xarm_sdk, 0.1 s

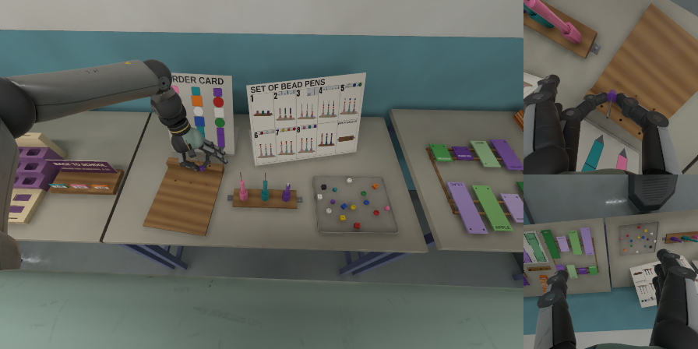R 393 -501 536, 0 0 -100, 0 100 0, 126, tips 0 -75 145, 23 74 147, 0 74 147, -23 74 147. L 540 221 120, -19 -20 -96, -42 90 -11, 8, tips 0 15 144, 23 -79 145, 0 -11 146, -23 -83 143. Base. Head 2 59. Camera 123 1 762, 52 2 -86, 4 -100 0
right.set_servo_cartesian([392.7, -501.4, 535.6, 179.9, -0.2, 180.0])
right.set_gripper_position(850)
right.move_thumb(0.0, -75.3, 145.1)
right.move_index(23.0, 73.6, 146.7)
right.move_middle(0.0, 73.6, 146.7)
right.move_ring(-23.0, 73.6, 146.7)
left.set_servo_cartesian([540.3, 220.6, 120.0, -173.6, -15.1, -156.8])
left.set_gripper_position(54)
left.move_thumb(0.0, 15.2, 144.3)
left.move_index(23.0, -79.5, 144.7)
left.move_middle(0.0, -10.6, 146.1)
left.move_ring(-23.0, -82.9, 143.5)
base.move(0.0, 0.0, 0.0)
head.move(2.0, 58.6)

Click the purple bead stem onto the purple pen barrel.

right.set_servo_cartesian([392.4, -501.3, 535.9, 179.9, -0.1, 180.0])
left.set_servo_cartesian([544.2, 164.3, 144.5, -173.9, -15.7, -148.6])
left.set_gripper_position(0)
left.move_thumb(0.0, -5.9, 133.8)
left.move_index(23.0, -78.6, 144.9)
left.move_middle(0.0, 20.9, 127.2)
left.move_ring(-23.0, -81.7, 143.7)
base.move(-0.1, -0.1, 0.0)
